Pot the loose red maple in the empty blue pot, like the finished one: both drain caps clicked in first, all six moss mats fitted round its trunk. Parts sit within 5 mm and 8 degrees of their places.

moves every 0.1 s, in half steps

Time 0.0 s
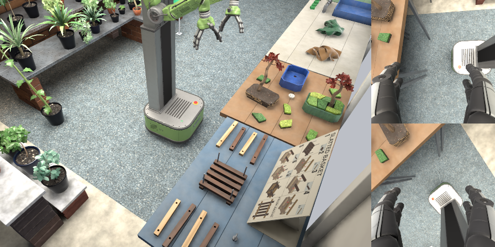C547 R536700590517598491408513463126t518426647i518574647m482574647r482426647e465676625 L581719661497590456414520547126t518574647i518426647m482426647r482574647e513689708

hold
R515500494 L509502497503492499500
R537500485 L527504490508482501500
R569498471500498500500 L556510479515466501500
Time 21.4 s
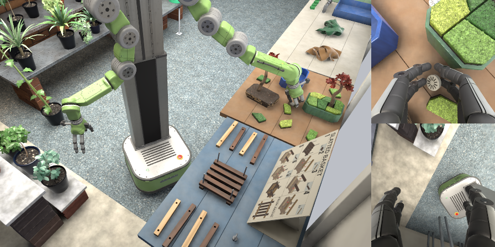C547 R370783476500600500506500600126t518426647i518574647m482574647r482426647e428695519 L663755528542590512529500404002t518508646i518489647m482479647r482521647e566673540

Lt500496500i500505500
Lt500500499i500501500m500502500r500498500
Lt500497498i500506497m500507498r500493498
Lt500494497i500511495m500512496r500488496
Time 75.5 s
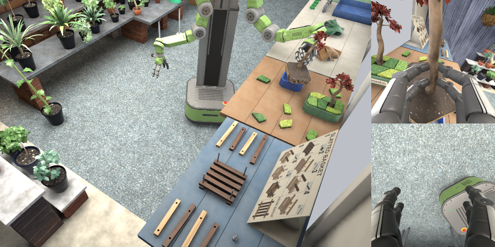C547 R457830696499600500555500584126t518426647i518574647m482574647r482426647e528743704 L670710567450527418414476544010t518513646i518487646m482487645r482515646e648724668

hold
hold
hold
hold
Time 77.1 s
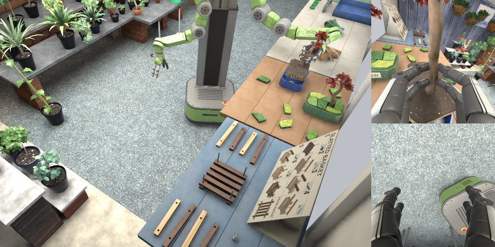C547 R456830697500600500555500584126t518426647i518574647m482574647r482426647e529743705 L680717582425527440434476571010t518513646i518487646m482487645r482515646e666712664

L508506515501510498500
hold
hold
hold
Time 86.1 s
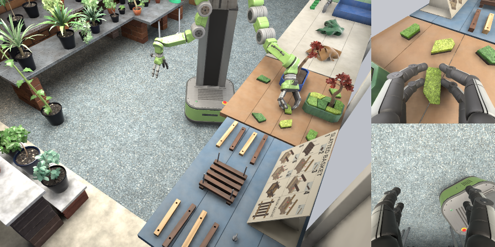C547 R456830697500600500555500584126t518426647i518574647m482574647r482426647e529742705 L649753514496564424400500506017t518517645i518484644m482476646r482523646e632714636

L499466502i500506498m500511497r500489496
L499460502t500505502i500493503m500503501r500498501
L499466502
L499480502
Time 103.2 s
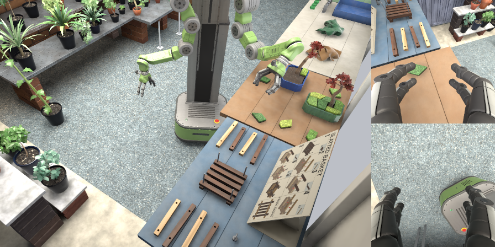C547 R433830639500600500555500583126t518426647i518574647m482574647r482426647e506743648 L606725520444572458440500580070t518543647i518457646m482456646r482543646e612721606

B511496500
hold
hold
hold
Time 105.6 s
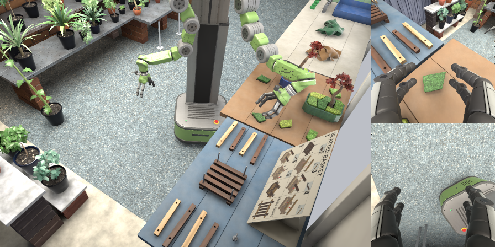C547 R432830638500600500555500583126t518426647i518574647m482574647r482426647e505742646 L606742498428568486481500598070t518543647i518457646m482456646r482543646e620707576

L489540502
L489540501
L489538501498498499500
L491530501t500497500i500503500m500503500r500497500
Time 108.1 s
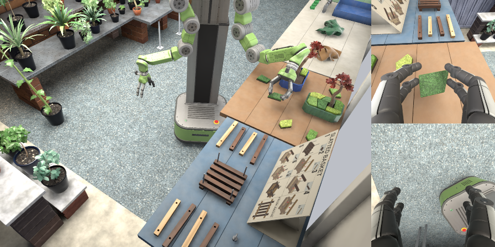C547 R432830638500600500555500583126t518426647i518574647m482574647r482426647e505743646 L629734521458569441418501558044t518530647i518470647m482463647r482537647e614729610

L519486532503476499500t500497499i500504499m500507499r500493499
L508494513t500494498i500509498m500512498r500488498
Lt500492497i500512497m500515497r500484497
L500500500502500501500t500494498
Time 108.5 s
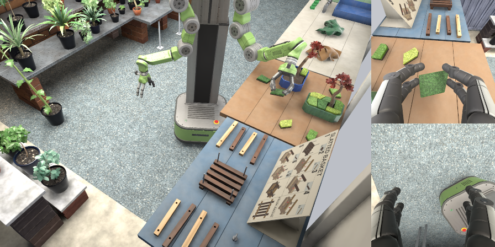C547 R432830638500600500555500583126t518426647i518574647m482574647r482426647e505743646 L632732524465570437413500549030t518524645i518477645m482464646r482536647e613730614

L499498502
hold
hold
hold
L499500502
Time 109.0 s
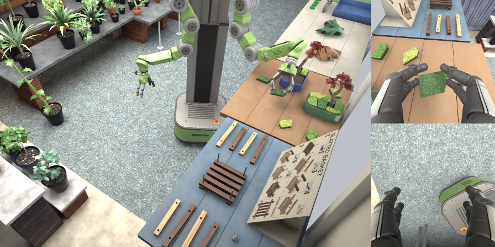C547 R432830638500600500555500583126t518426647i518574647m482574647r482426647e505743646 L632732524465570438413500549023t518521644i518482644m482464646r482536647e613730613

B501499501
hold
B502498502
B503497503
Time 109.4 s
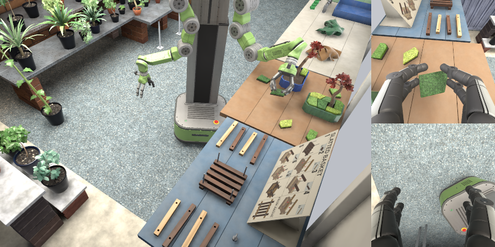C547 R432830637500600500555500584126t518426647i518574647m482574647r482426647e504743645 L632732524465570438412500548023t518521644i518482644m482464646r482536647e612730613

B504496504
B504496504
B504496504
B505495505
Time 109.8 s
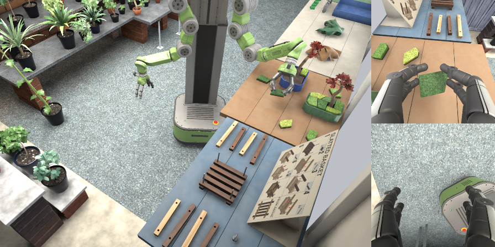C547 R430830634500600500554500584126t518426647i518574647m482574647r482426647e503743643 L632732524466570437412500547023t518521644i518482644m482464646r482536647e611730613

B505495506
B506494507
B506494507
B507493507
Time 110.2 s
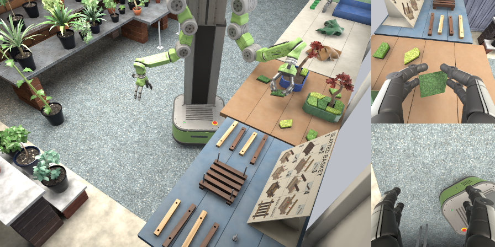C547 R428830629500600500552500585126t518426647i518574647m482574647r482426647e501743640 L632732523467570437411500546023t518521644i518482644m482464646r482536647e610730612

B507493507
B507492507
B507492508
B507492508
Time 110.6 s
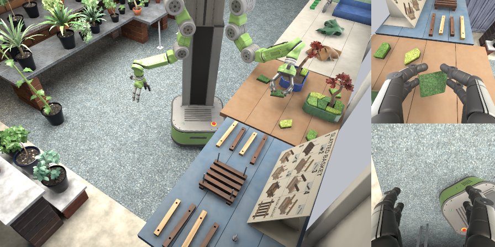C547 R426830624500600500550500586126t518426647i518574647m482574647r482426647e498743636 L631732522469570436410500544023t518521644i518482644m482464646r482536647e607730610

B508493509
B508492508
B508492509
B508492508
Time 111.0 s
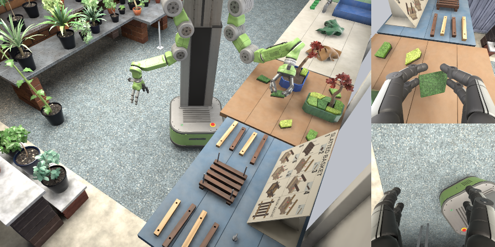C547 R423830618500600500548500588126t518426647i518574647m482574647r482426647e495743632 L632732521470570435409500541023t518521644i518482644m482464646r482536647e605730609

B508492509
B508492508
B508492508
B507493508
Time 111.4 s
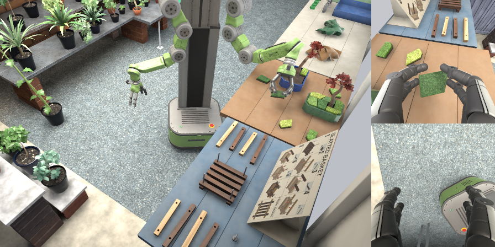C547 R421830612500600500546500589126t518426647i518574647m482574647r482426647e492743628 L631732520472570435408500539023t518521644i518482644m482464646r482536647e603730607

B507493508
B507493508
B507493507
B506494507
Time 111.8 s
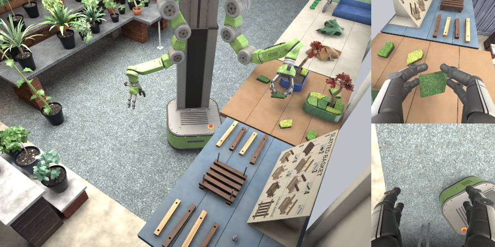C547 R419830606500600500544500590126t518426647i518574647m482574647r482426647e490743624 L631732519473570434407500537023t518521644i518482644m482464646r482536647e601730606

B506494506
B505494506
B505495505
B504496505
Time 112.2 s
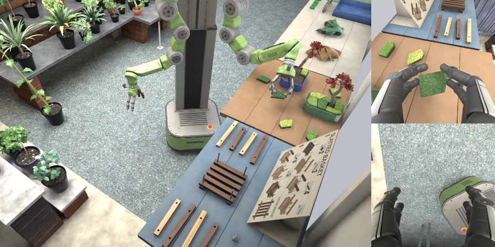C547 R418830602500600500543500591126t518426647i518574647m482574647r482426647e488743621 L631732519475570433407500536023t518521644i518482643m482464646r482536647e600730605

B504496504
B503496503
B503497503
B502498502
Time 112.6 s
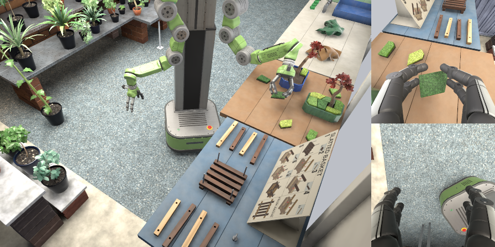C547 R417830600500600500542500591126t518426647i518574647m482574647r482426647e487743619 L631732519475570433406500535023t518521644i518482644m482464646r482536647e599730604

B502499502
hold
hold
B500499500
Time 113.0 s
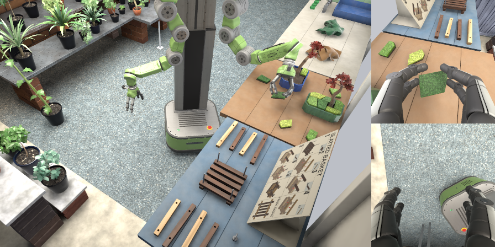C547 R417830599500600500541500591126t518426647i518574647m482574647r482426647e487743618 L632732518475570433406500534023t518521644i518482644m482464646r482536647e599730603

B501498501
B502498502
B503498503
B503497503
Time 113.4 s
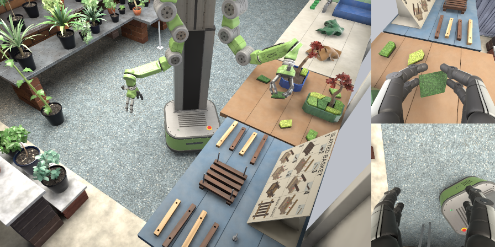C547 R416830598500600500541500591126t518426647i518574647m482574647r482426647e486743617 L631732518476570433406500534023t518521644i518482644m482464646r482536647e598730603

B503496504
B504496505
B505495505
B506494505
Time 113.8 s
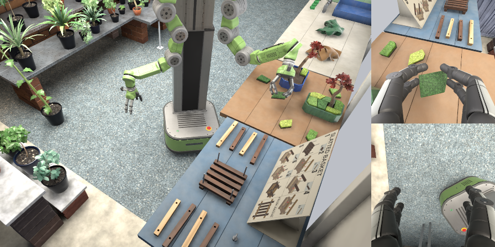C547 R415830594500600500540500592126t518426647i518574647m482574647r482426647e485743615 L631732518477570433405500533023t518521644i518482643m482464646r482536647e597730602

B506494506
B506494507
B506494507
B507493507
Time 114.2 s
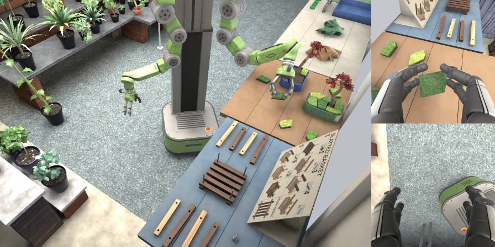C547 R414830589500600500538500593126t518426647i518574647m482574647r482426647e483743612 L631732517478570432405500531023t518521644i518482643m482464646r482536647e595730601

B507493508
B508492508
B508492508
B508492508
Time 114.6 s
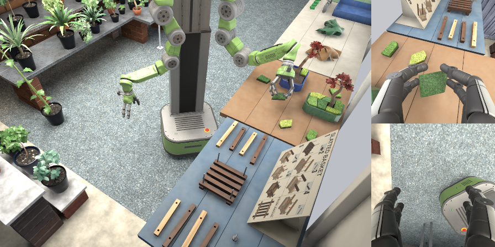C547 R412830584500600500536500593126t518426647i518574647m482574647r482426647e481743607 L631732516479570432404500529023t518521644i518482643m482464646r482536647e593730599

B508492509
B508492509
B508492509
B507492508
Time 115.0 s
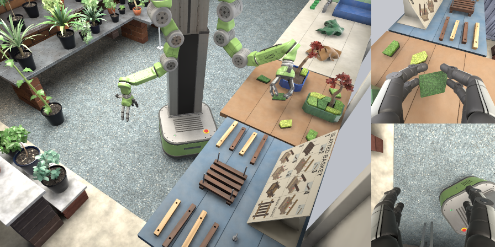C547 R411830576500600500533500594126t518426647i518574647m482574647r482426647e479743602 L632732515481570431403500526023t518521644i518482643m482464646r482536647e591730597

B507492508
B507492508
B508493508
B507493507
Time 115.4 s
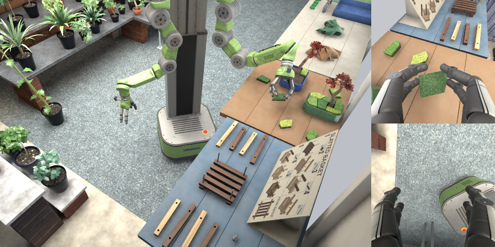C547 R409830571500600500531500595126t518426647i518574647m482574647r482426647e477743598 L631732514483570431403500524023t518521644i518482643m482464646r482536647e590730595

B506494507
B506494506
B506494506
B505495505
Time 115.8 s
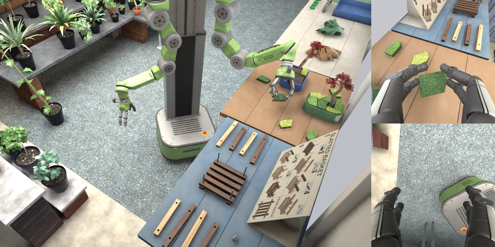C547 R408830566500600500529500596126t518426647i518574647m482574647r482426647e476743594 L632732514484570430402500522023t518521644i518482643m482464646r482536647e588730594

B504495505
B504496504
B504496504
B503498503
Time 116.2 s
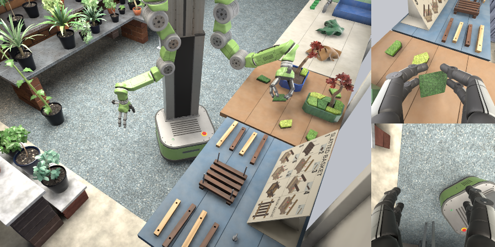C547 R408830563500600500528500596126t518426647i518574647m482574647r482426647e475743592 L632732513485570430402500521023t518521644i518482644m482464646r482536647e587730593

B502498503
hold
B501499501
B503497503
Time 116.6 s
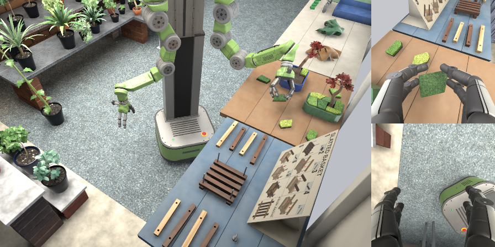C547 R408830562500600500528500596126t518426647i518574647m482574647r482426647e474743591 L632732513485570430402500520023t518521644i518482643m482464646r482536647e587730592

B510490511
B520479522
B531469532
B539462540
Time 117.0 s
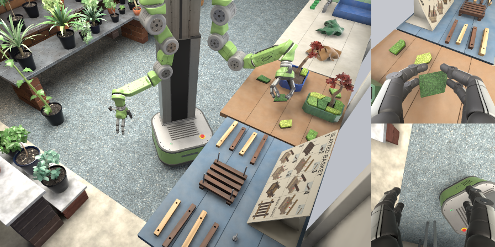C547 R406830548500600499522501597126t518426647i518574647m482574647r482426647e470743580 L633732513489570429401500515023t518521644i518482643m482464646r482536647e583730588

B544459544
B544459545
B540462542
B533468536
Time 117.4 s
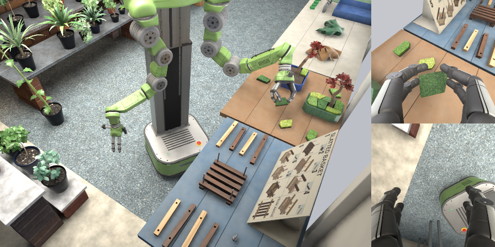C547 R404831509500600500508500600126t518426647i518574647m482574647r482426647e464743554 L633732505499570429400500501022t518521644i518482643m482464646r482536647e574730576

B524476526
B513487514
hold
hold
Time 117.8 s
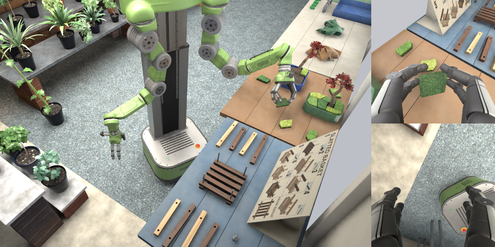C547 R404831499500600500505500600126t518426647i518574647m482574647r482426647e463742544 L633732504502570429400500497022t518521644i518482643m482464646r482536647e571730572

hold
hold
hold
hold
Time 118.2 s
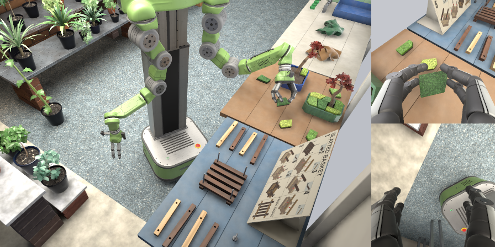C547 R405830500500600500505500600126t518426647i518574647m482574647r482426647e463743544 L634732505502570429400500497022t518521644i518482643m482464646r482536647e572730572

hold
hold
hold
hold
